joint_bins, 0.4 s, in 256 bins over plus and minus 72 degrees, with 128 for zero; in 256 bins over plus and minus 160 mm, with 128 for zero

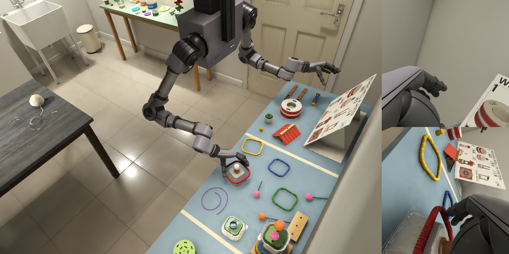R joints -26 35 120 53 -38 -80, 404 -327 64, 64 -16 -76, 30 95 5, 96, tips 15 -18 121, 26 108 123, 5 103 126, -16 101 122, -39 98 105. L joints -15 18 109 -46 -45 129, 486 428 192, 86 -3 -51, -16 -96 -22, 96, tips 15 12 123, 26 -105 124, 5 -106 125, -16 -106 122, -40 -102 103. Torso joints 514. Base. Camera 838 -886 1151, -54 42 -73, 71 70 -13

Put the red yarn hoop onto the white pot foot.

131 120 117 134 128 113 249 128 128 128 128 128 128 128 128 128 128 128 128 128 128 128 128 128 128 128 128 128 255 128 128 128 128 128 128 128 128 128 128 128 128 128 128 128 128 128 128 128
